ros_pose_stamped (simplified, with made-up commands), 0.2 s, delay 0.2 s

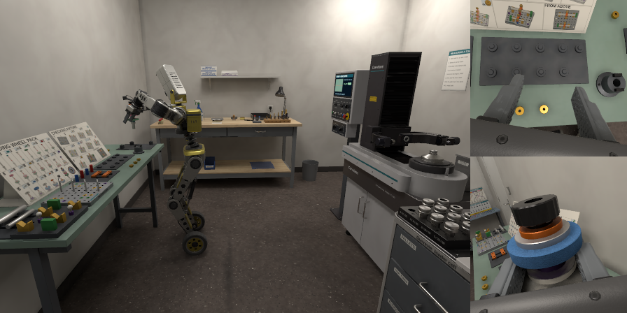R 451 -230 312, 61 79 0, 79 -61 0, 51. L 381 212 265, 54 -20 -82, -35 -94 0, 58. Base. Camera -49 2057 501, -16 -95 -27, -99 17 0
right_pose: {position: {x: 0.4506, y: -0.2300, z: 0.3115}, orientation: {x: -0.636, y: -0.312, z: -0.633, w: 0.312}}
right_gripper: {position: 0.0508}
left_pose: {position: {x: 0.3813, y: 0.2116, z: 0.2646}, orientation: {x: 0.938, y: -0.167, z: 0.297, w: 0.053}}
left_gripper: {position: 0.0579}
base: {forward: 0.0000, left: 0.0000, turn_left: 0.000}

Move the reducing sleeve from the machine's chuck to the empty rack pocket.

right_pose: {position: {x: 0.4657, y: -0.2827, z: 0.3163}, orientation: {x: -0.657, y: -0.259, z: -0.658, w: 0.261}}
right_gripper: {position: 0.0409}
left_pose: {position: {x: 0.3804, y: 0.2119, z: 0.2648}, orientation: {x: 0.938, y: -0.167, z: 0.298, w: 0.053}}
base: {forward: -0.0001, left: 0.0002, turn_left: 0.000}
